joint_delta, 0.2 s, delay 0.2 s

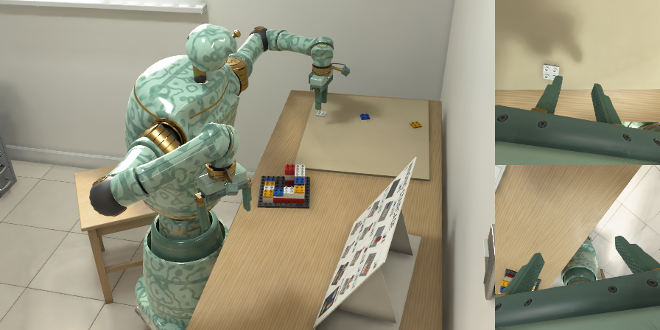R joints 152 79 -108 112 -130 148 -171, 404 -410 234, 1 1 -100, -55 -83 -1, 110. L joints 104 101 -83 125 -125 118 -18, 351 464 89, 0 -1 -100, -3 -100 1, 46. Torso joints 206. Base. Camera 971 -1417 1144, -37 74 -56, 91 42 -5

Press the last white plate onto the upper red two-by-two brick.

R498500500500501497502500 L506549426443495427461500 T501 B500500500
